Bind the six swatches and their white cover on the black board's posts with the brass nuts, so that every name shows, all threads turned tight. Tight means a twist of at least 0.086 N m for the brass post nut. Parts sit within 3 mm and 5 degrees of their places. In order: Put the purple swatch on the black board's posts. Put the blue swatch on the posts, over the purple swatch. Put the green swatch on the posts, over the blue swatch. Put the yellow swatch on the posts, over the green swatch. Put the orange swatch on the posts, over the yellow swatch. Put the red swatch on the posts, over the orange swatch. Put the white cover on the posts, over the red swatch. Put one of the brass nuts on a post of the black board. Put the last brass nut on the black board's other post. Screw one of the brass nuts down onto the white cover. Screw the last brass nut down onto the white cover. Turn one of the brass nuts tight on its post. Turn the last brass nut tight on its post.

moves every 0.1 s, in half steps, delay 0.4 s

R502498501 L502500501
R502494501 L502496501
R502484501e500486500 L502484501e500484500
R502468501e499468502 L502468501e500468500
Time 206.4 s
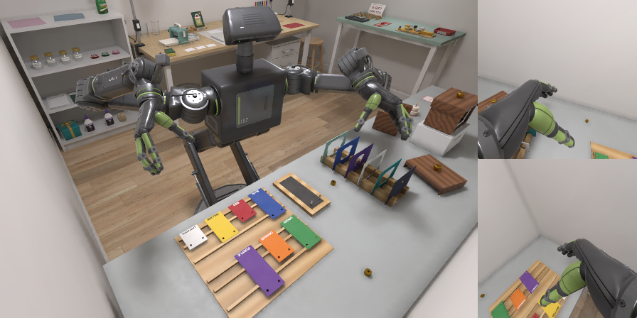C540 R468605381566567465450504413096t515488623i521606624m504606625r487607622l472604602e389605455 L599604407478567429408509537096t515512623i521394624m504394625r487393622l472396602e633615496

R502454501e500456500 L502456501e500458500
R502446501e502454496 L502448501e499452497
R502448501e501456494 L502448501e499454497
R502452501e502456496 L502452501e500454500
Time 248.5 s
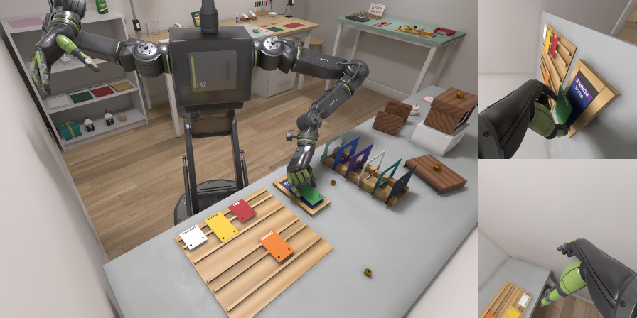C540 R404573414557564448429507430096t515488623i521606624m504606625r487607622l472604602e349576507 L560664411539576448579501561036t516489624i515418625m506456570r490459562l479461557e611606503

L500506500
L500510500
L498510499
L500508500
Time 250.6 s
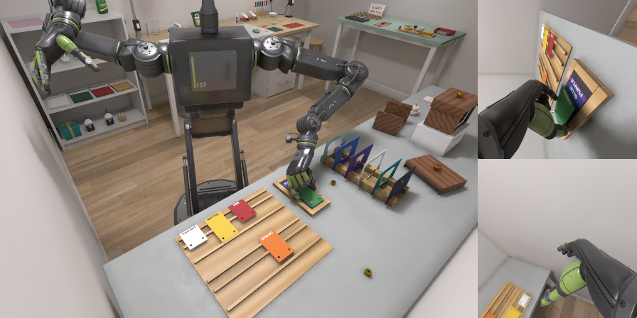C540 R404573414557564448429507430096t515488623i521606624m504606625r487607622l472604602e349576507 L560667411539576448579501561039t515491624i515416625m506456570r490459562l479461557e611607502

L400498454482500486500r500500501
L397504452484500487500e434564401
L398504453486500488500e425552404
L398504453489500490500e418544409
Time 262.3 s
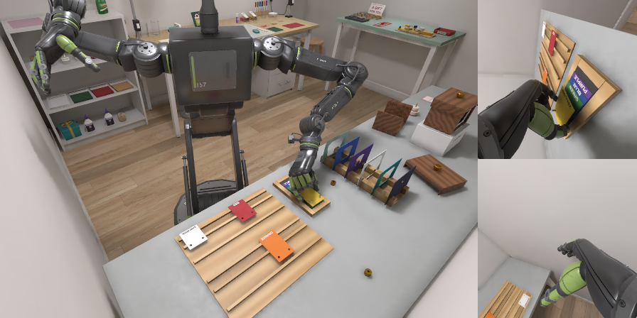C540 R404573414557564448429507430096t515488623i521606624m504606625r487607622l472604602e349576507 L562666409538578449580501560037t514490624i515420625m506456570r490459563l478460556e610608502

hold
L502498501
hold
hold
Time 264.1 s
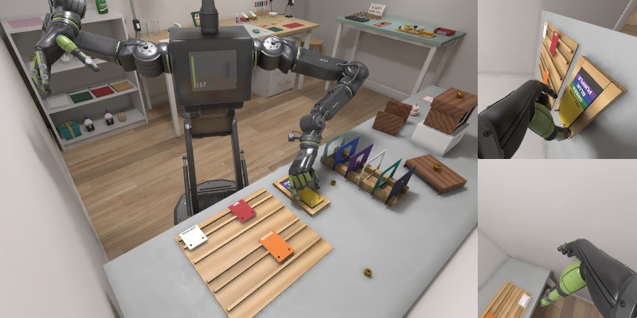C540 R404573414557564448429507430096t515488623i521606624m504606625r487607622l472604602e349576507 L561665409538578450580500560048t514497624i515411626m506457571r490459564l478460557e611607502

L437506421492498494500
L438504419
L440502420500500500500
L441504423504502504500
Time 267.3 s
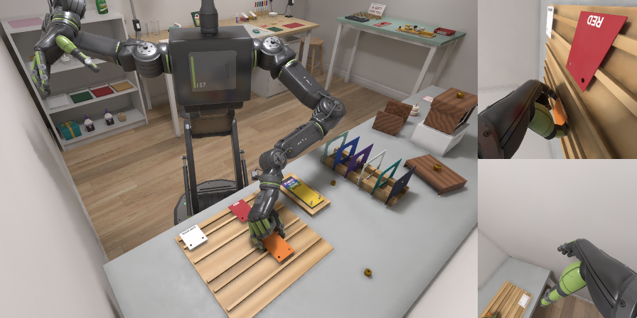C540 R404573414557564448429507430096t515488623i521606624m504606625r487607622l472604602e349576506 L529670368543571444579500561037t515489624i515416626m506457574r490459566l479461559e582623460

Lt502497500i501503500m500500497l500500498
Lt501497500r500500498
hold
hold
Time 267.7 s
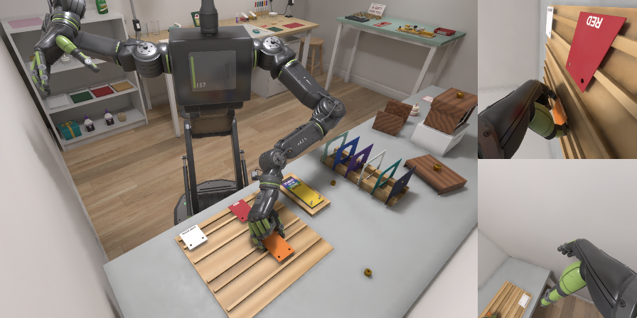C540 R404573414557564448429507430096t515488623i521606624m504606625r487607622l472604602e349576506 L529670368543571444579500561037t514489624i515417625m506457574r490460565l479461559e581623460

L501484503498500499500
L504468506496500498500
L517452524493500496500
L533450546490500493500
L548466569488500492500
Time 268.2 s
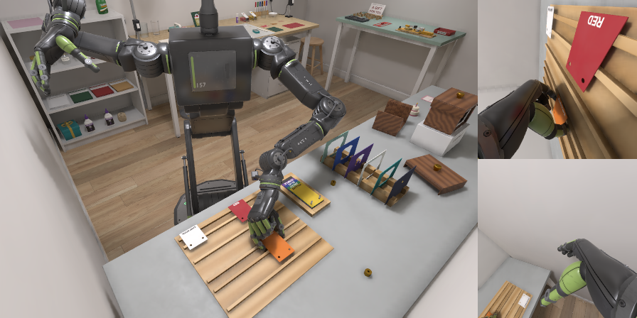C540 R404573414557564448429507430096t515488623i521606624m504606625r487607622l472604602e349576506 L529670368543571445579500561036t514488624i515418625m506457571r490460563l479461557e581622460

L558488585488500492500
L561498592490500493500
L561500592494498495500e557486583
L560500589
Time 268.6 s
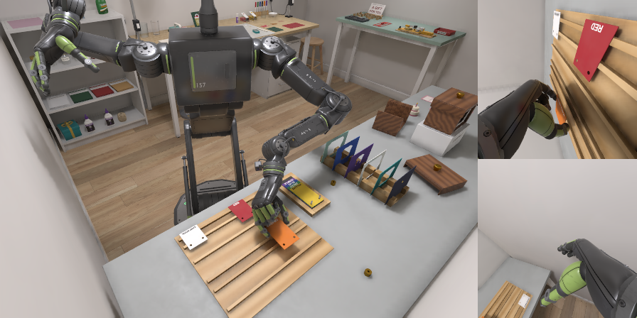C540 R404573413557564448429507430096t515488623i521606624m504606625r487607622l472604602e349576506 L532662372545568441579500561036t515488624i515418626m506457571r490460563l479461557e587620464

L560500589
L559500586503500504500
L555502577504500504500
L538510553505500503500
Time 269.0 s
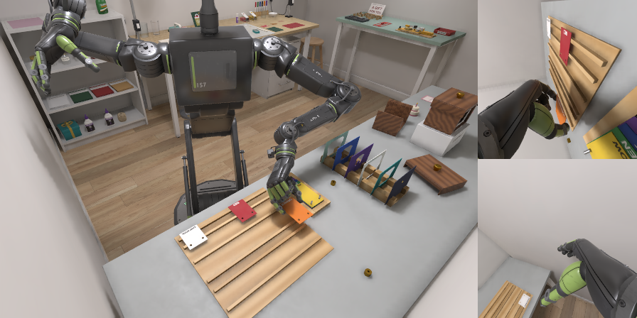C540 R404573414557564448429507430096t515488623i521606624m504606625r487607622l472604602e349576506 L546660393549560437579500561036t515488624i515418626m506457571r490460563l479461557e600619481

L519516525505500503500
L507512508
hold
hold
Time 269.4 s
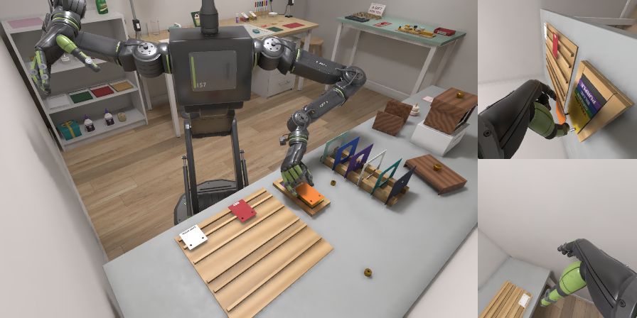C540 R404573414557564448429507430096t515488623i521606624m504606625r487607622l472604602e349576506 L558661411547562438579501561036t515488624i515418626m506457571r490460563l479461557e609612501

L500500500
hold
hold
hold
hold
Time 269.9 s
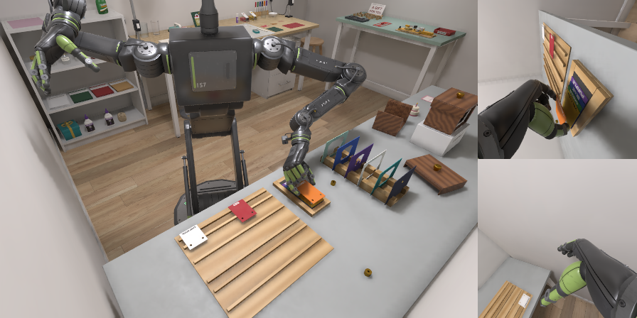C540 R404573414557564448429507430096t515488623i521606624m504606625r487607622l472604602e349576506 L559663413547564439579500561036t515488624i515418626m506457571r490460563l479461557e610610505

L499500497
L500500496
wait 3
L500500504
L501500507500498500500
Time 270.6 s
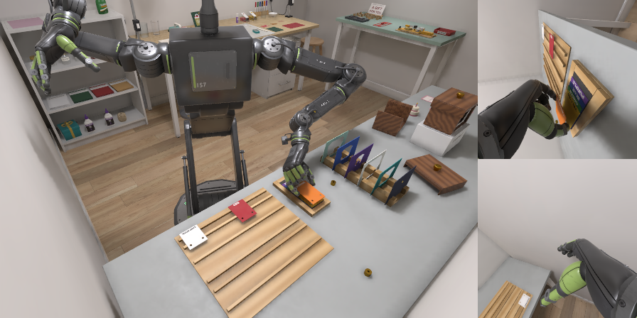C540 R404573414557564448429507430096t515488623i521606624m504606625r487607622l472604602e349576506 L559663412547564439579500561036t515488624i515418626m506457571r490460563l479461557e610611504

hold
L501502503
L500506500
L500506500
L498504499
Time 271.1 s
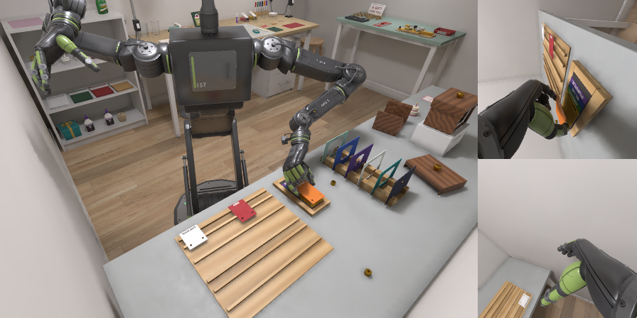C540 R404573414557564448429507430096t515488623i521606624m504606625r487607622l472604602e349576506 L559663413547564439579500561036t515488624i515418626m506457571r490460563l479461557e610611504

L498504499
hold
L502502501
hold
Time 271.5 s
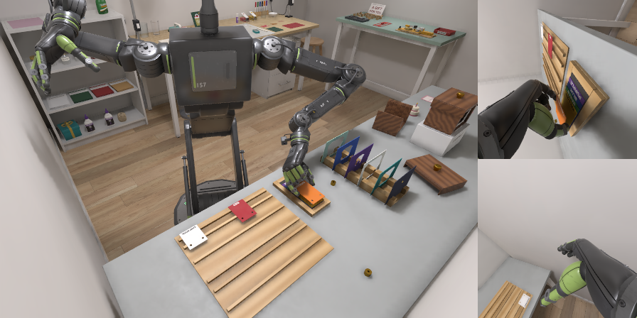C540 R404573414557564448429507430096t515488623i521606624m504606625r487607622l472604602e349576506 L559664413547564439579500562036t515488624i515418626m506457571r490460563l479461557e610611504

hold
hold
hold
hold
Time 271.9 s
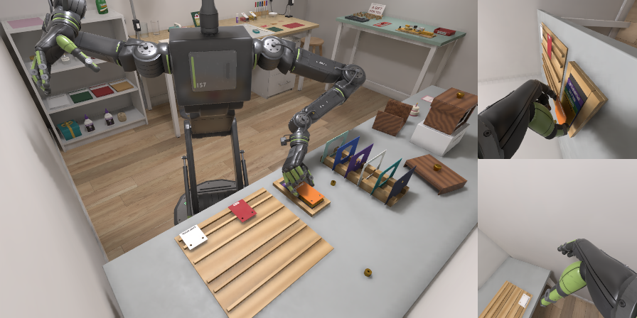C540 R404573414557564448429507430096t515488623i521606624m504606625r487607622l472604602e349576506 L559665413547564439579500562036t515488624i515418626m506457571r490460563l479461557e610612504

L503502499
L503506499
L500508500
L498508499
hold
L501502503
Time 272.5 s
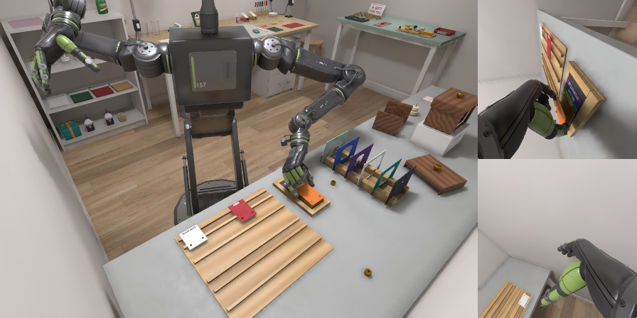C540 R404573414557564448429507430096t515488623i521606624m504606625r487607622l472604602e349576506 L559665413547564440579500562036t515488624i515418626m506457571r490460563l479461557e610612504

hold
L501500498
hold
hold
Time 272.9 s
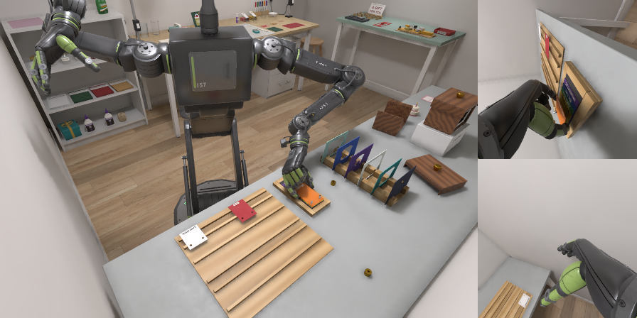C540 R404573414557564448429507430096t515488623i521606624m504606625r487607622l472604602e349576506 L559667413547564439579500562036t515488624i515418626m506457571r490460563l479461557e610612504

hold
hold
hold
L502500501t501499500i500501500
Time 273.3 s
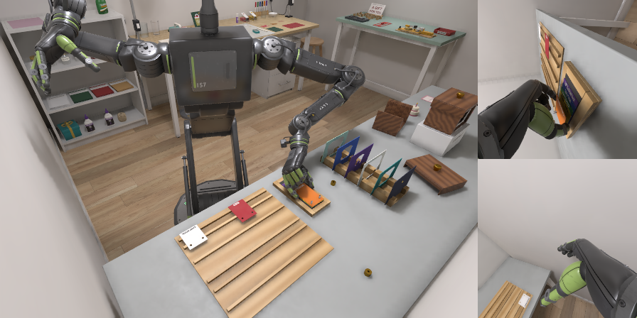C540 R404573414557564448429507430096t515488623i521606624m504606625r487607622l472604602e349576506 L559667413547564439579500562036t515488624i515418626m506457571r490460563l479461557e610613504

L502502501t501500500i500501500
Lt500502500i500498500
L500498500t499504500i500495500
L500488500t499507500i500492500m500500501r500500501l500500501
L496476498i500495500m500500502r500500502l500500502
L477468493t500504500m500500502
L449464485502500501500m500500502r500500502
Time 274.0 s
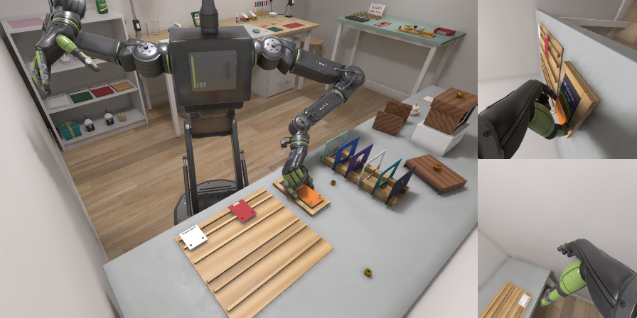C540 R404573414557564448429507430096t515488623i521606624m504606625r487607622l472604602e349576506 L559667413547564440579500562037t516489624i515417626m506457571r490460563l479461557e610613504

L424476477503502504500l500500501e475524429
L409494472504502504500e460534410
L401504470505500503500
L400504472505500503500
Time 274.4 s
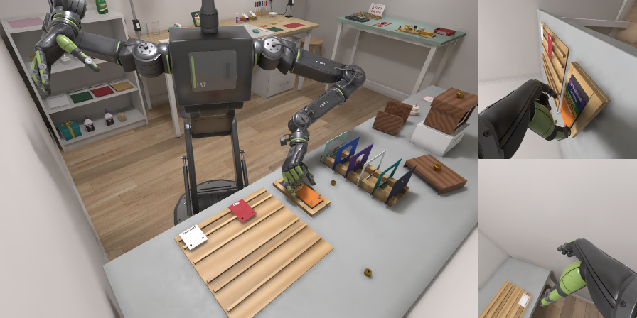C540 R404573414557564448429507430096t515488623i521606624m504606625r487607622l472604602e349576506 L557663413547564439579500562047t515496624i515410626m506457573r490460565l479461559e610612503

L400502472505500503500
L402502473503500504500
L402504473e424530425
L407508475
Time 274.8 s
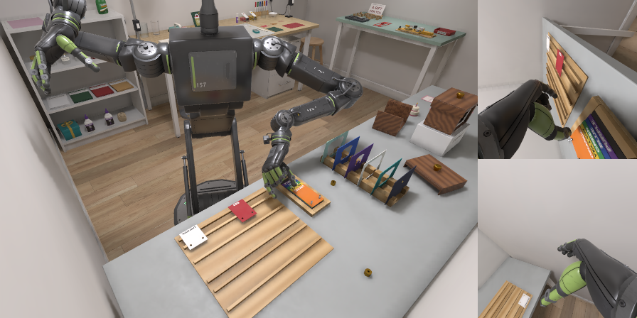C540 R404573414557564448429507430096t515488623i521606624m504606625r487607622l472604602e349576506 L538661407545567441579500561048t515496624i515410626m506457574r490460566l478461559e602619486

L432516479500502500500
L463524485
L486516493
hold
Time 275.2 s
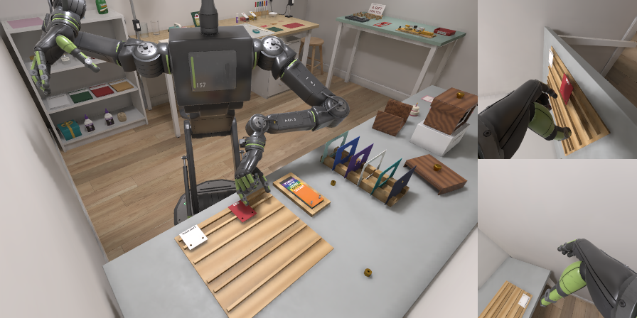C540 R404573414557564448429507430096t515488623i521606624m504606625r487607622l472604602e349576506 L517662401544570443579500561048t515496624i515410626m506457574r490460566l478461559e586628468

hold
hold
L502500501
hold
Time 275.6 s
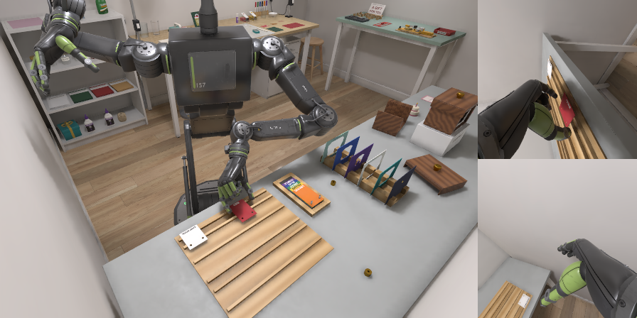C540 R404573414557564448429507430096t515488623i521606624m504606625r487607622l472604602e349576506 L506666397544570443579500561048t515496624i515410626m506457574r490460566l478461559e577631462

hold
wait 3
L503496504
hold
hold
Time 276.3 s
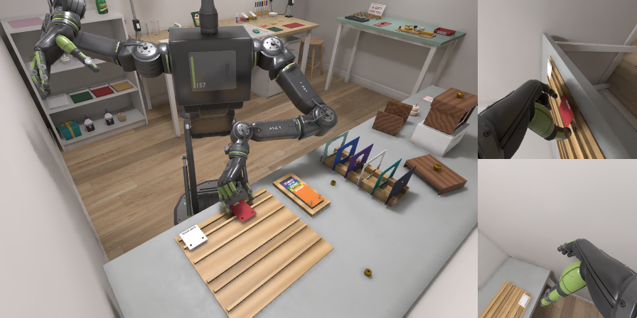C540 R404573414557564448429507430096t515488623i521606624m504606625r487607622l472604602e349576506 L506666397544570443579500561048t515496624i515410626m506457574r490460566l478461559e577631462

hold
L502510501t500495500i500504500
L499520502
L498520504t500495500i500504500
L501512503t500496500i500504500
Lt500496500i500504500
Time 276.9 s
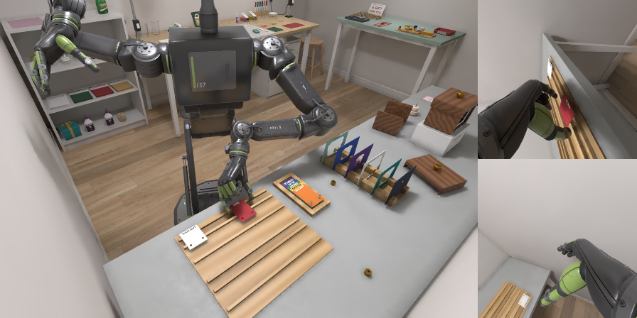C540 R404573414557564448429507430096t515488623i521606624m504606625r487607622l472604602e349576506 L507666398544570443579500561048t515496624i515410626m506457574r490460566l478461559e577631462

L502502501t500496500i500504500
Lt500496500i500505500
Lt500501500i500501500
Lt501498500i500502500m500500499r500500499l501500499
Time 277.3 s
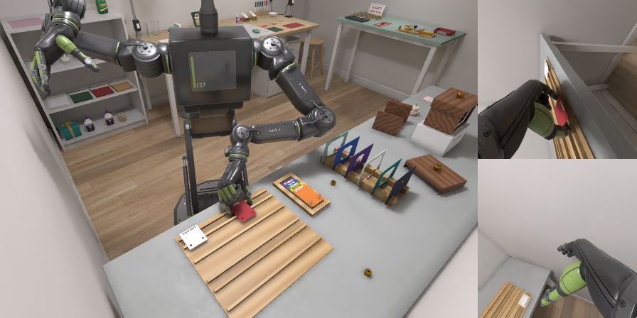C540 R404573414557564448429507430096t515488623i521606624m504606625r487607622l472604602e349576506 L506670398544569443579500561040t515491624i515415626m506457574r490460566l478461559e577633463

Lm500500498r500500498l501500498
Lt501497500i500503500
Li501503500m500500498r500500498l500499498
Lt501497500
hold
L502498501
L502484501
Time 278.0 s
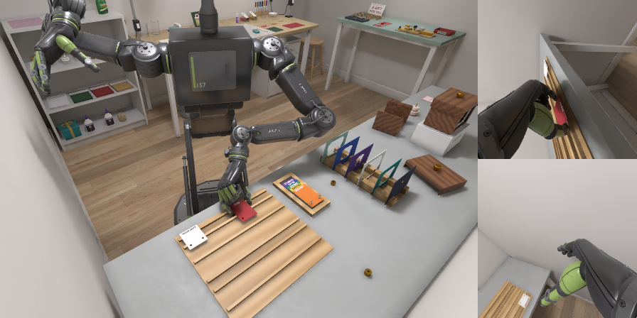C540 R404573414557564448429507430096t515488623i521606624m504606625r487607622l472604602e349576506 L506670398544570443579500561036t514489624i514418626m506457572r490460564l479461557e577633463

L507466504
L532454507
L561452513
L587468519498500499500e571462545
L600488524496498498500e580462563
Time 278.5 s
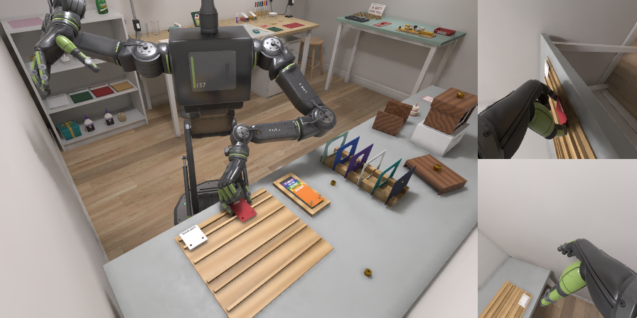C540 R404573414557564448429507430096t515488623i521606624m504606625r487607622l472604602e349576506 L506668398544570443579500561036t515488624i515418626m506457571r490460563l479460557e577633463

L608498526496498498500
L608500526496500498500
L608500526496500498500
L608500526496500498500
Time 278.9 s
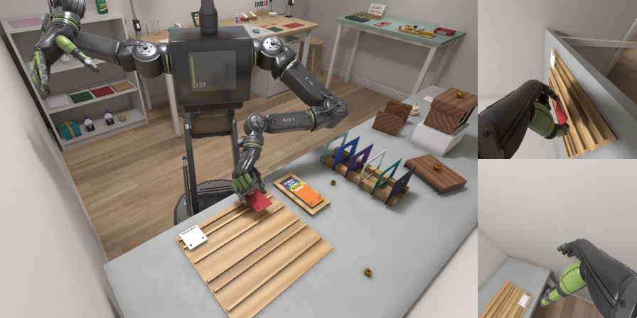C540 R404573414557564448429507430096t515488623i521606624m504606625r487607622l472604602e349576506 L520660401544569442579500561036t515488624i515418626m506457571r490460563l479460557e587627468

L605502524
L597504520
L567510514
L535516506
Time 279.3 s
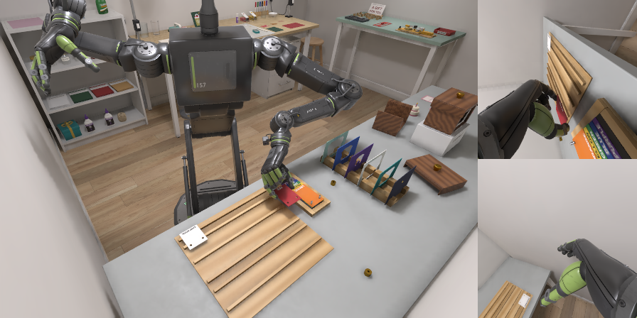C540 R404573414557564448429507430096t515488623i521606624m504606625r487607622l472604602e349576506 L543660407545567441579501561036t515488624i515418626m506457571r490460563l479460557e603619487

L513512502
L504504500501498498500
hold
hold
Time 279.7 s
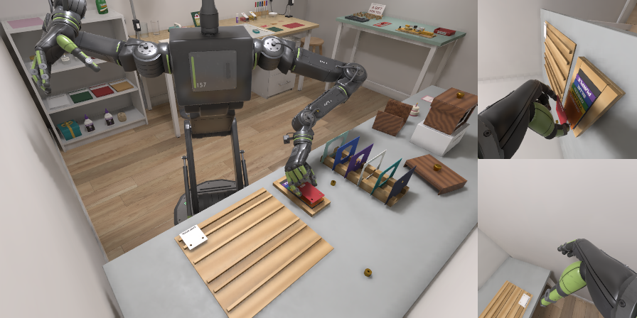C540 R404573414557564448429507430096t515488623i521606624m504606625r487607622l472604602e349576506 L560662410545566440579501561036t515488624i515418626m506457571r490460563l479460557e610610503

hold
hold
hold
L498500499
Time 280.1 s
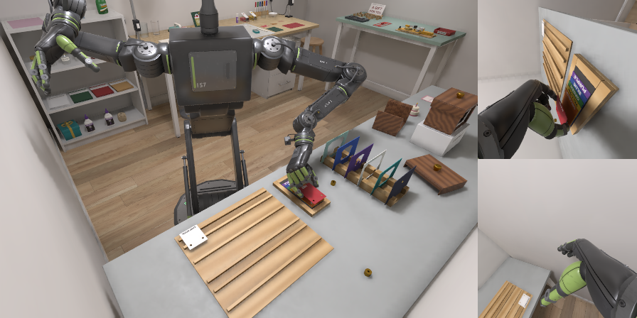C540 R404573414557564448429507430096t515488623i521606624m504606625r487607622l472604602e349576506 L561663411546566441579500561036t515488624i515418626m506457571r490460563l479460557e610610504

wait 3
L499498502500502500500
L496496504
L497498505
L499502502
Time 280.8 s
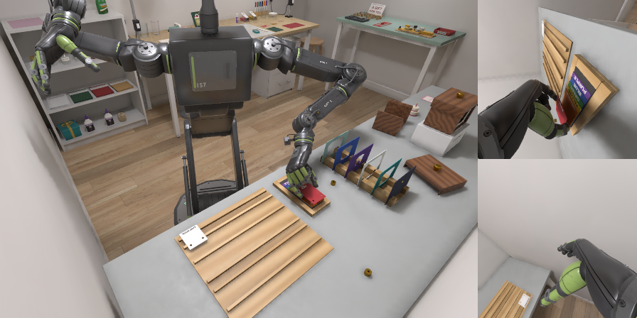C540 R404573414557564448429507430096t515488623i521606624m504606625r487607622l472604602e349576506 L561663410546566441579500561036t515488624i515418626m506457571r490460563l479460557e610610504

L502504501
L500506500
L500506500
L498504499
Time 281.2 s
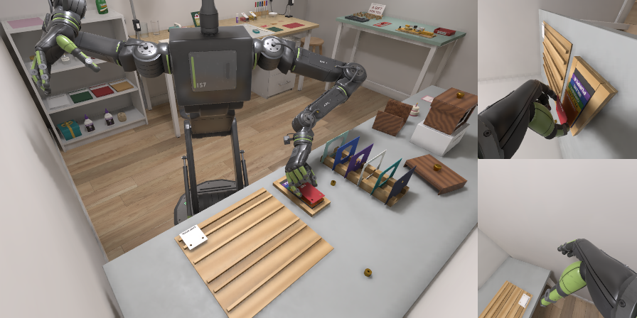C540 R404573414557564448429507430096t515488623i521606624m504606625r487607622l472604602e349576506 L560663411546566440579500561036t515488624i515418626m506457571r490460563l479460557e610610504

hold
L501502498
hold
L502500501
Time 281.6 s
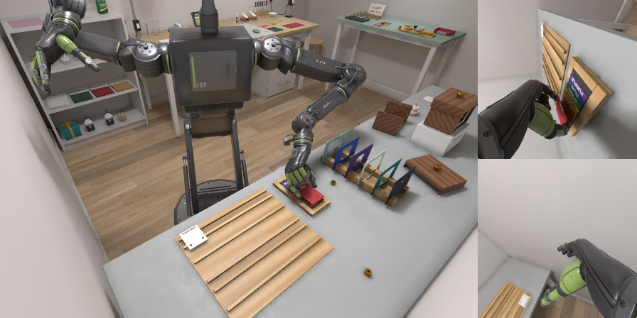C540 R404573414557564448429507430096t515488623i521606624m504606625r487607622l472604602e349576506 L560664411546566440579500561036t515488624i515418626m506457571r490460563l479460557e610611504

hold
hold
hold
L500502500
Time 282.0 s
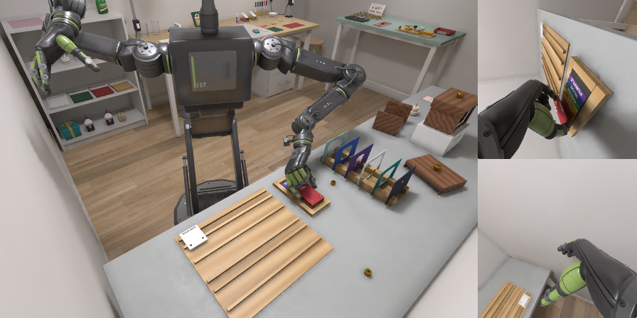C540 R404573414557564448429507430096t515488623i521606624m504606625r487607622l472604602e349576506 L560665411546566440579500561036t515488624i515418626m506457571r490460563l479460557e610611504

L500506500
L500508500
L500506500
L500504500
L502502501
hold
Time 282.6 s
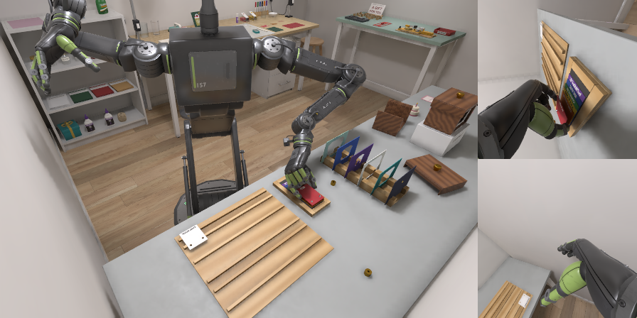C540 R404573414557564448429507430096t515488623i521606624m504606625r487607622l472604602e349576506 L560665411546566440579500561036t515488624i515418626m506457571r490460563l479460557e610611504

L500500500
hold
hold
hold
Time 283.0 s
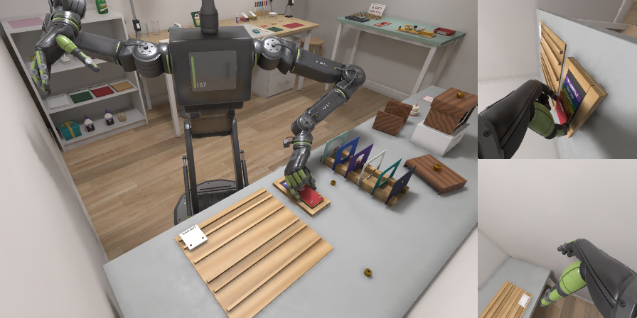C540 R404573414557564448429507430096t515488623i521606624m504606625r487607622l472604602e349576506 L560667411546566440579500561036t515488624i515418626m506457571r490460563l479460557e610612504

hold
hold
Lt500499500i500502500
L501500498t501500500i500501500
Lt500502500i500498500
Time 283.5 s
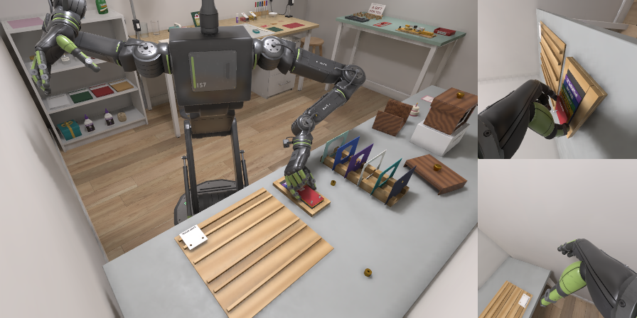C540 R404573414557564448429507430096t515488623i521606624m504606625r487607622l472604602e349576506 L560667411546566440579500561036t515488624i515418626m506457571r490460563l479460557e610612504

Lt500504500i500495500
L502488501t500507500i500492500m500500501r500500501l500500501
L496474498t500506500m500500502r500500502
L471466487m500500502l500500502e497496471
L441468475m500500502r500500502
L418480463
